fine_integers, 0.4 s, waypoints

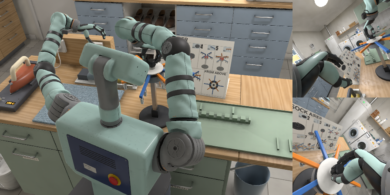R 455 95 1216, 0 2 -100, 67 -74 -2, 32, tips 12 14 105, 20 57 105, 6 59 105. L 516 427 1215, 4 -54 -84, -64 64 -43, 48, tips 13 -9 104, 18 -70 105, 3 -70 105. Base. Camera -454 -434 1879, 65 41 -64, 48 -87 -7
45505,9457,121567,-29124,-11153,-151,3189,1207,1380,10452,1993,5716,10475,570,5942,10536,51626,42713,121500,9901,-26954,8070,4775,1272,-942,10434,1777,-6973,10515,342,-6982,10531,0,0,0

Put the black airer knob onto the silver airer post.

45502,9508,121553,-28855,-11874,-122,3240,1220,1325,10476,2017,5781,10458,592,6012,10519,51618,42760,121480,9904,-26950,8079,4786,1287,-914,10435,1773,-6980,10512,343,-6996,10581,2,1,1
